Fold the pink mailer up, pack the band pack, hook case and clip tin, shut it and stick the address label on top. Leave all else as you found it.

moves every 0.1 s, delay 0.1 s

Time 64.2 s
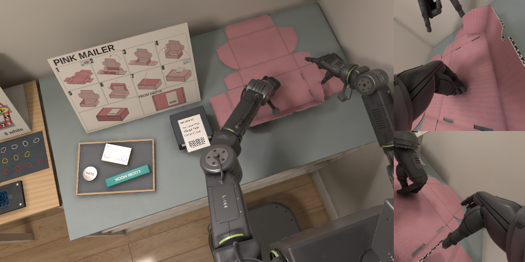C572 R607743387478594526439465571061t513489603i513589604m505536562r492533555l482532550e657725293 L570765373501600502435502424000t511446595i517469600m504468600r490460601l477456592e521699293

R484491492496504497500 L499507497t500517507i502488506
R472503484492508494500 L499506498t499517507
R468524481491509494500e470514491 L500504499i503489505m498490505
R476544483 L501501499t499516508i503490504
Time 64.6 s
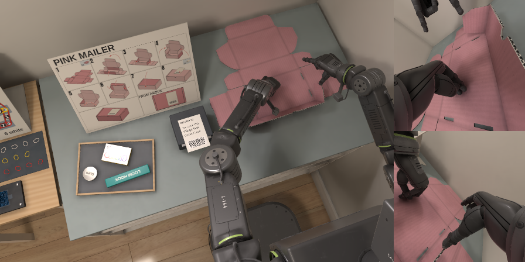C572 R601743383483596522442473577061t513489603i513589604m505536562r492533555l482532550e652728292 L570765373500600501435501424000t512449595i517468601m504469599r490459601l477456592e521699293

R488551487497503498500 L501500499t498516508i504489504m497490505
R497543490 Lt498516509i504490502m497489505
R502528492 Lt497515509
R503516491 Li504492501
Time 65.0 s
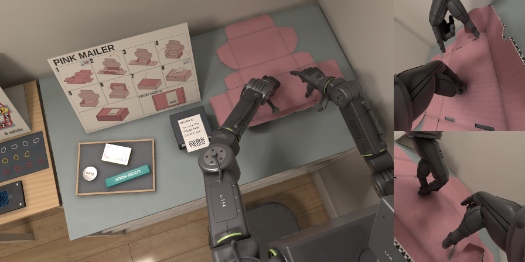C572 R596758379487598518445478580061t513489603i513589604m505536562r492533555l482532550e648731286 L570765373500600501435501424000t511449596i518465602m504466600r490458602l477456592e521699293

R502508490 Lt497515508i504492502
R501503489 L500501496i503494502
R499501488 L500501494
R499501485 L500501491t498506502i501498501m499497502
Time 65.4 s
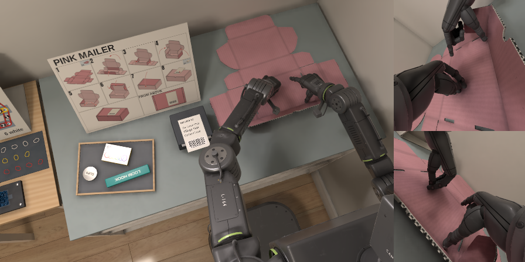C572 R597761376487597518445477580059t512491604i513589604m505536562r492533555l482532550e650732283 L571765373500600501435501424000t512452601i520462602m503462601r490458602l477456592e521699293

R497501480 L499501489t500493494i499506498m500501500
R496500475t501496499 L499501487t503481484i498512494m501504498
R494499471t502496499 L499501485t504480484i497512495m501505498
R494500469t502495499 L500500484t504485489m501505498
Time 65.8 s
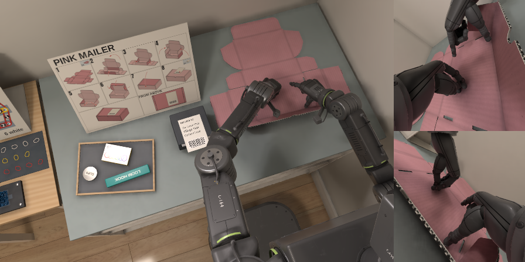C572 R597761369487597518445478580059t512492604i513589604m505536562r492533555l482532550e650733277 L571765370500600501435501424000t511446595i518465600m503463601r490459602l477456592e516701291

R494500470 L500500484t505489492i500511494e487501496
R494500471 L500500486i501511494
R493500475t501496499 L499500488t504490493i500511494
R494500479 L499500489
